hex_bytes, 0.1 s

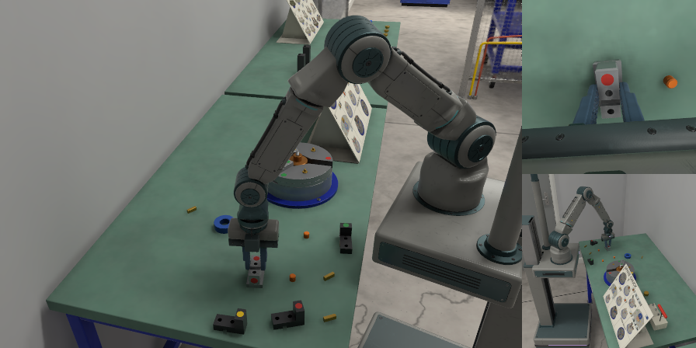R -42 798 827, 0 100 -1, 99 0 -10, 26. Base. Camera 1679, -2 55 84, 100 4 0

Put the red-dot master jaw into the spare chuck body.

80A8097B48018017F2FD7800800800
